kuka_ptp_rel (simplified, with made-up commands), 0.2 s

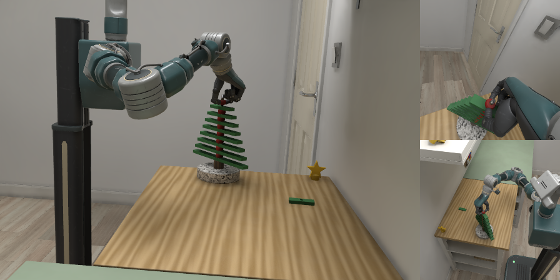R joints 72 60 -54 127 94 -72 26, 414 -76 238, -19 19 -96, 72 69 0, 8, tips 17 29 107, 18 61 109, 7 44 68, -10 41 60, -21 40 55. Torso joints 630. Base. Camera 439 -1417 409, -4 98 -21, 100 5 5

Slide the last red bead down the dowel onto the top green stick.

PTP_REL {A1 -0.41, A2 0.24, A3 -0.08, A4 0.13, A5 -0.21, A6 0.32, A7 -0.22}
GRIP(8.3)
SET_thumb({thumb_x 0.3, thumb_y -1.7, thumb_z 1.0})
SET_index({index_x -0.1, index_y 4.1, index_z 2.0})
